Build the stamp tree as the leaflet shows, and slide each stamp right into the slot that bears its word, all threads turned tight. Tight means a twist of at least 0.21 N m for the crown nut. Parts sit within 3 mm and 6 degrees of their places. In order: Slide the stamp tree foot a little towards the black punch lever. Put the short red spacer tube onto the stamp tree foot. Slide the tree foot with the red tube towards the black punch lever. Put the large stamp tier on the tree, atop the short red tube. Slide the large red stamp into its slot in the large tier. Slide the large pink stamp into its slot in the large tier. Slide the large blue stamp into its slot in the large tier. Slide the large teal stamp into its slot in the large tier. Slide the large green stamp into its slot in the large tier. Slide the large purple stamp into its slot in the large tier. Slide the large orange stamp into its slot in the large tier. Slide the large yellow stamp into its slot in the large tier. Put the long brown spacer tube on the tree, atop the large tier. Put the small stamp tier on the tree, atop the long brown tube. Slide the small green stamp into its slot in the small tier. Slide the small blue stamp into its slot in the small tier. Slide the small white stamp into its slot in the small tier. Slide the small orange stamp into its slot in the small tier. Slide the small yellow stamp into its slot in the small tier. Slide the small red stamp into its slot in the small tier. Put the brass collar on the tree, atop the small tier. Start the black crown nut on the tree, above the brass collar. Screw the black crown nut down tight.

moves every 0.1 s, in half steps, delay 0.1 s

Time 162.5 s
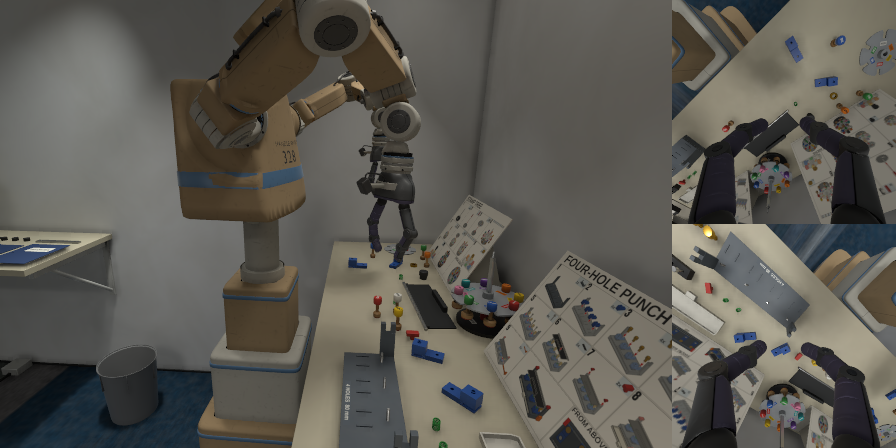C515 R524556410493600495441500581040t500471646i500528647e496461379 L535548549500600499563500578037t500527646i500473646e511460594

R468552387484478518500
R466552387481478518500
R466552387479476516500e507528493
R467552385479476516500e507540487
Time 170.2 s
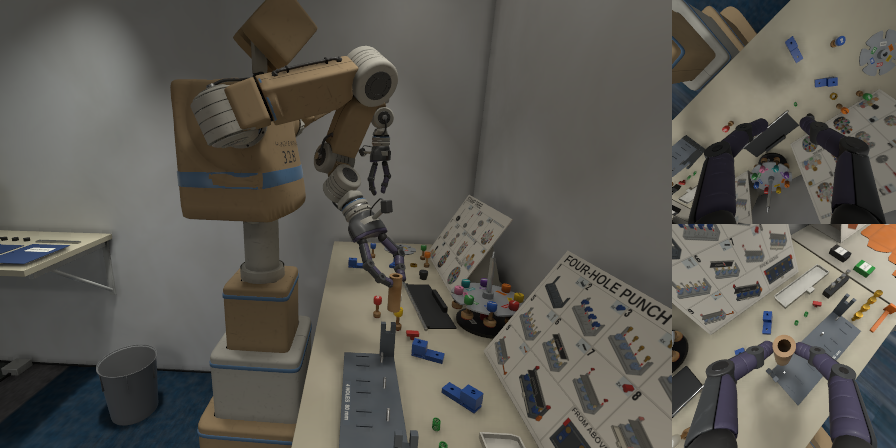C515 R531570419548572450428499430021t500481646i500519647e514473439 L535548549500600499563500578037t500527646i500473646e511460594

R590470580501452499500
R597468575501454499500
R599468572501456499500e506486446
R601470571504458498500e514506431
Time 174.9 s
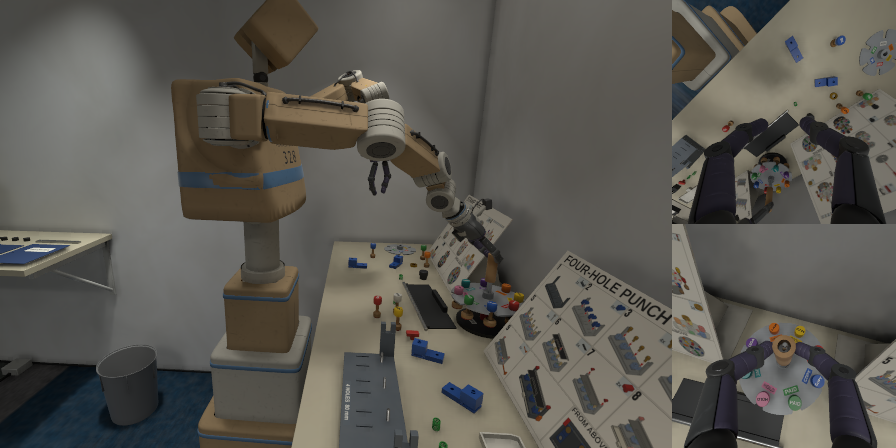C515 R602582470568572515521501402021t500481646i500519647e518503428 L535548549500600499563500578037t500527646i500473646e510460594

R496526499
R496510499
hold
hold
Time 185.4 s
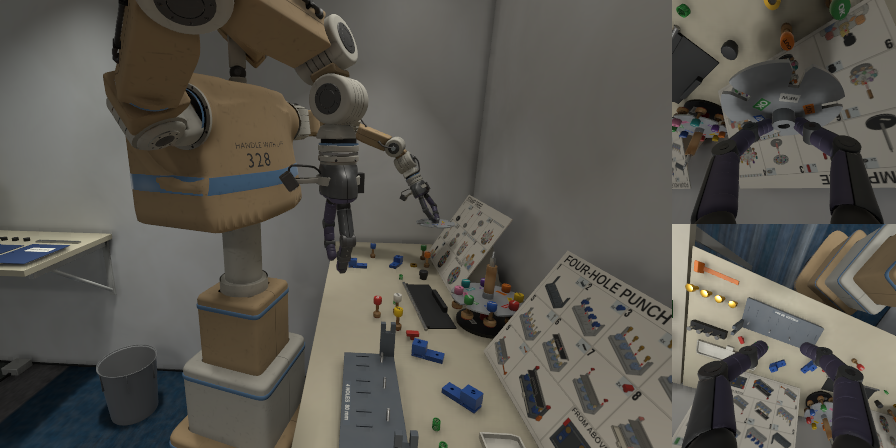C515 R500548383500600500471500596038t500473646i500527647e460461350 L591577571547583470553500585020t500518646i500482646e506495596

L502484445500494500500
L506478411500490500500
L508474388500486500500
L509470375500484500500
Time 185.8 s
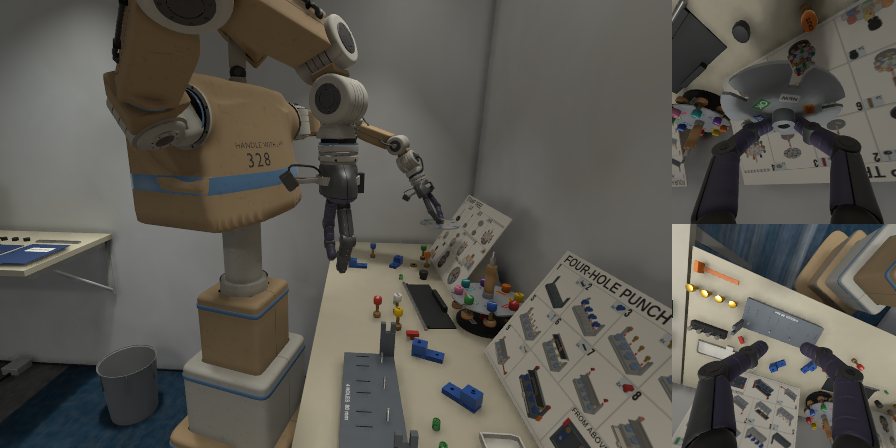C515 R500548383500600500471500596038t500473646i500527647e460461350 L593574555549583473547500588020t500518646i500482646e510494592

L510468368500484500500
L510470368500484500500e570480426
L510470368500484500500e573478412
L510468371500484500500e567476401
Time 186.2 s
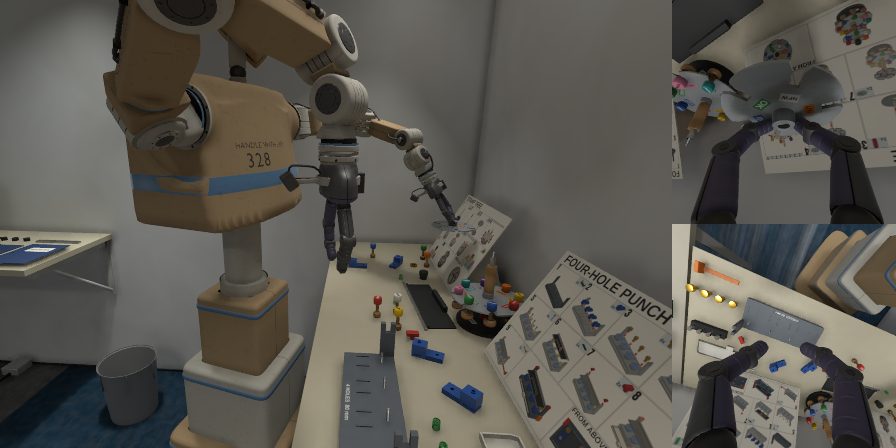C515 R500548383500600500471500596038t500473646i500527647e460461350 L596569530552583479537500593020t500518646i500482646e520492583

L509470369500484500500
L510468371500484500500
L510470371500484500500
L509472369500484500500
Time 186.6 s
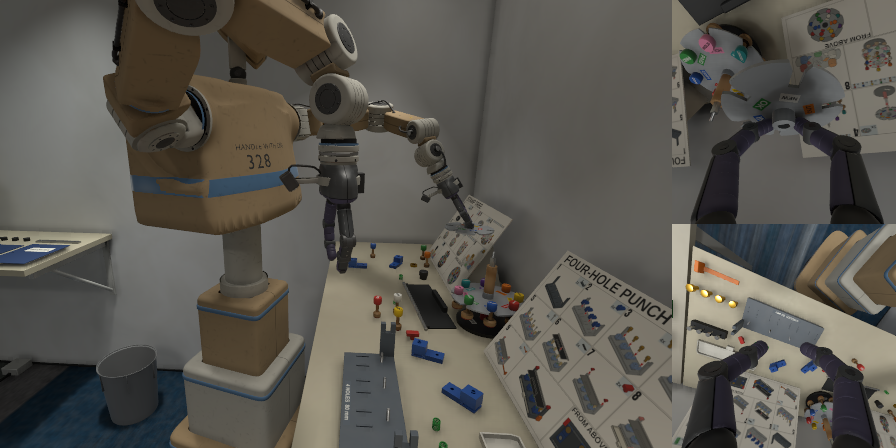C515 R500548383500600500471500596038t500473646i500527647e460462351 L599563503554583485526500596020t500518646i500482646e532488561

L507476371500484500500
L506492384501484499500
L506510399501486499500
L503520435
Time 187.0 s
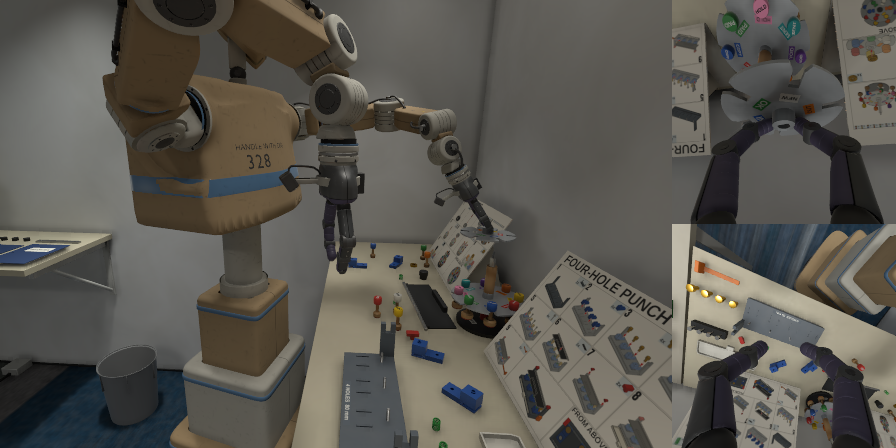C515 R500549383500600500471500596038t500473646i500527647e460462351 L601561477555583492515500599020t500518646i500482646e537487532

L500522476499498499500
L500516497
L499506504
hold
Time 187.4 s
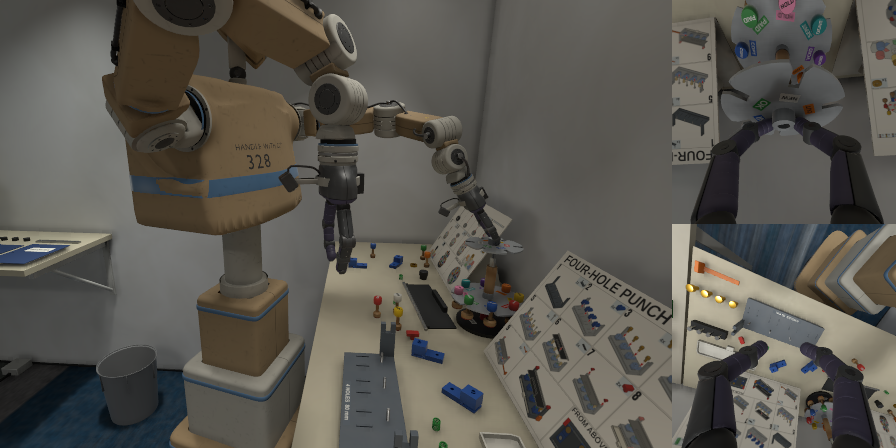C515 R500548383500600500471500596038t500473646i500527647e460462351 L602566471555583493512500599020t500518646i500482646e536491520

L497498503
hold
hold
hold
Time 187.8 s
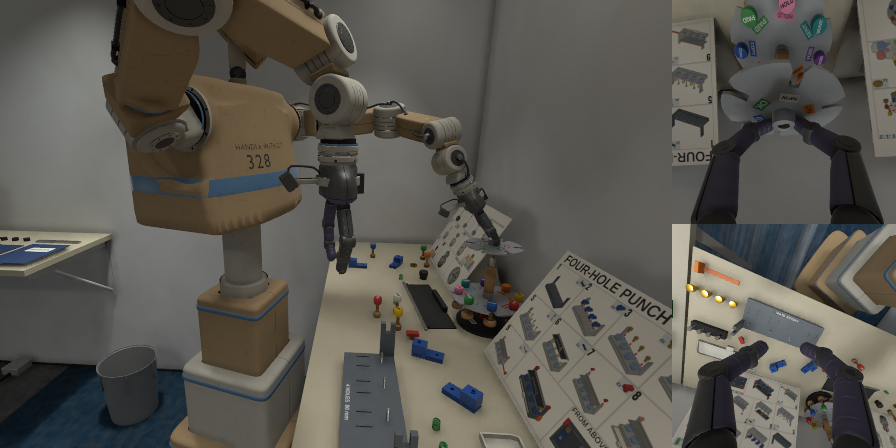C515 R500549383500600500471500596038t500473646i500527647e460462351 L602566471555583493513500599020t500518646i500482646e536491520

hold
hold
L497496506
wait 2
L496496502500498500500
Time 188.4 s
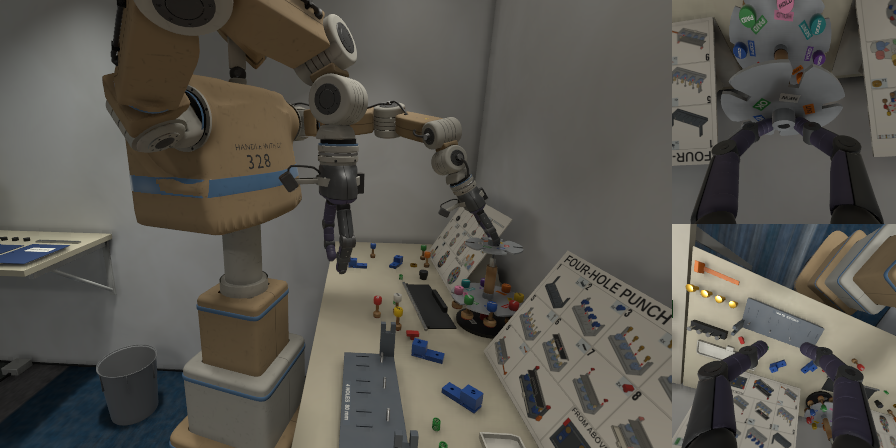C515 R500549383500600500471500596038t500473646i500527647e460462351 L602566471555583493513500599020t500518646i500482646e536491521

hold
L496500502500500500500
L500510500500504500500
L503522500500506500500
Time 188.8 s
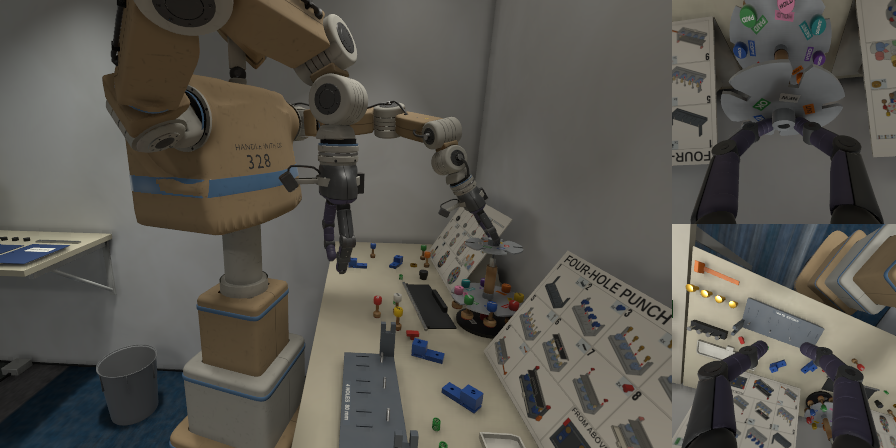C515 R500549383500600500471500596038t500473646i500527647e460462351 L602566471555583493512500599020t500518646i500482646e536492520

L500526500e497516489
L497526500e498512487
L496522502e498512490
L497518503e498518493
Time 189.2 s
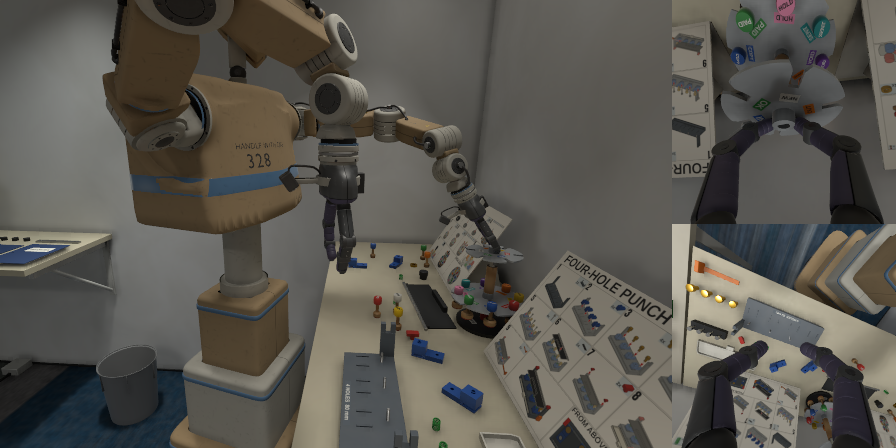C515 R500549383500600500471500596038t500473646i500527647e460461350 L603572470555583492515500599020t500518646i500482646e535495519

L497508503
hold
hold
hold
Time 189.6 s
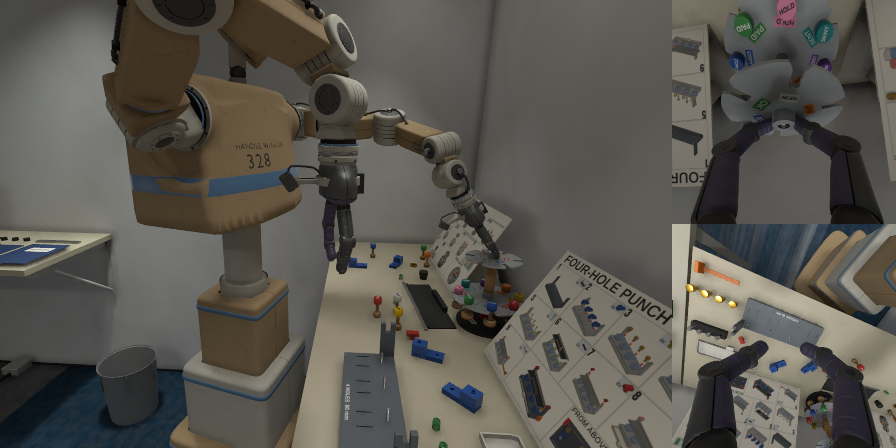C515 R500549383500600500471500596038t500473646i500527647e460461350 L603575471555583492515500599020t500518646i500482646e535496519

L497506503
L497518503
L496520504501502499500
L497514503
